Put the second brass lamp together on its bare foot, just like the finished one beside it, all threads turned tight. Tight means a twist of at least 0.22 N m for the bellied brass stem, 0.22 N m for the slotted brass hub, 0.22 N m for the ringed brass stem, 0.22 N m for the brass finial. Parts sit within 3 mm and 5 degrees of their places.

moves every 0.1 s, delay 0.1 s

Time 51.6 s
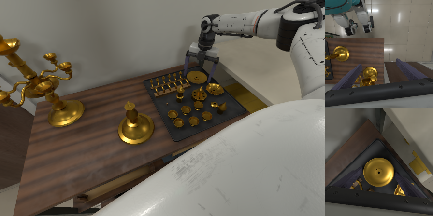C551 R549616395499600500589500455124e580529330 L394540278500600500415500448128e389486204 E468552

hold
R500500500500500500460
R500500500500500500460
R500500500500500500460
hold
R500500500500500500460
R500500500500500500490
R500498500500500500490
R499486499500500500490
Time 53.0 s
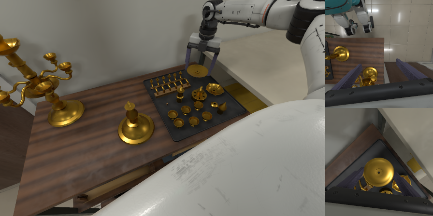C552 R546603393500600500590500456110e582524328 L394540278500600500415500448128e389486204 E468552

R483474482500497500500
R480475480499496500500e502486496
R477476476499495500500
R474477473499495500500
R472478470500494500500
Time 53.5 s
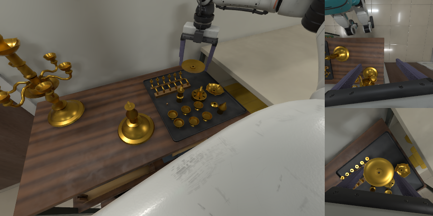C552 R536589382500600500593500463110e585517326 L394540278500600500415500448128e389486204 E468552

R469478467500494500500
R466480464499493500500
R463481461499492501500e490486500
R461482458499492500500e486483500
R459482456499492500500
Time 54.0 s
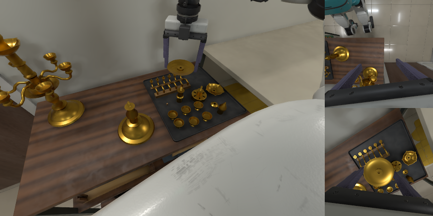C552 R517578362500600500597500475110e583511325 L394540278500600500415500448128e389486204 E468552

R457485455499492500500
R456486455499491501500
R456488454500491501500
R456490454500491500500e465483500
R456492454499491500500e461483498
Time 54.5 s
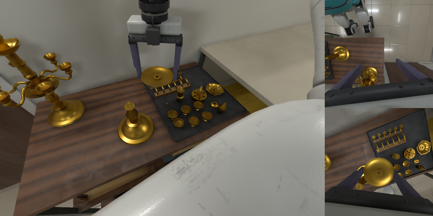C552 R493571338500600500600500491110e569503326 L394540278500600500415500448128e389486204 E468552

R458495456499492501500e461487497
R465499462499493501500
R472503470499494501500
R483509483
R492513493500499501500
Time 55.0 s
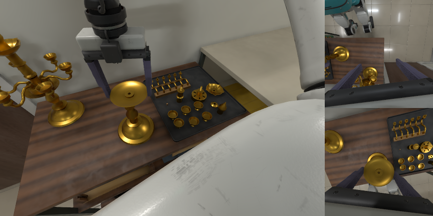C551 R474571318500600499600500505110e549497325 L394540278500600500415500448128e389486204 E468552

R498509498
hold
hold
R501501500
R501503501
R501503501
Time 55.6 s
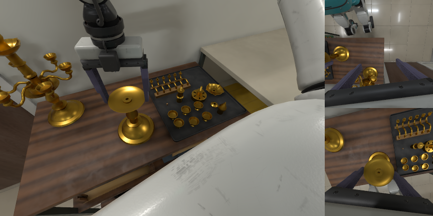C551 R473574317499600499600501505110e547498326 L394540278500600500415500448128e389486204 E468552

R500502500
R500502500
R500503500
hold
hold
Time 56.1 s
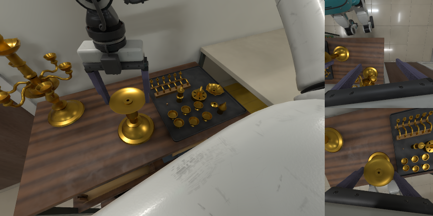C551 R473576317499600499600501505110e547499326 L394540278500600500415500448128e389486204 E468552

hold
R500504500
R500509500
R500511500
R500510500500500500514
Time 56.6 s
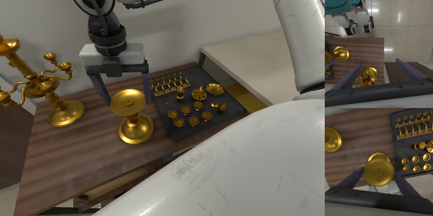C551 R473578317499600499600501505110e547500327 L394540278500600500415500448128e389486204 E468552

hold
R500501499
hold
R500500500
hold
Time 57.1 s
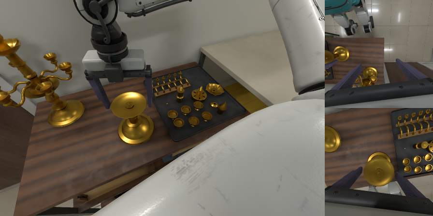C551 R473581317499600499600501505124e547501327 L394540278500600500415500448128e389486204 E468552

hold
hold
R501489501499499499500
R503479502499498499500
R507477503500495500500
R511482506501491500500
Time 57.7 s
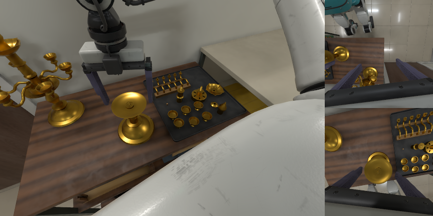C551 R474575317500600499600500508124e547499327 L394540278500600500415500448128e389486204 E468552

R515487509500487500500
R518491511500484500500
R523495513500482500500
R526497516500479500500e527506501
R530501518500476500500e530509501
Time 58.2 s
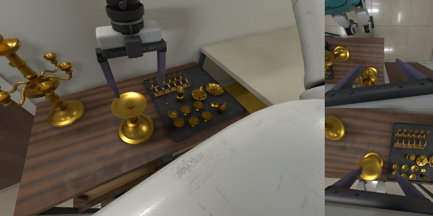C551 R484570323500600499593501536124e558500327 L394540278500600500415500448128e389486204 E468552

R533504520500473500500e532513501
R538507522500469499500
R541509525500466499500
R545513527500463500500
R547516528501461500460
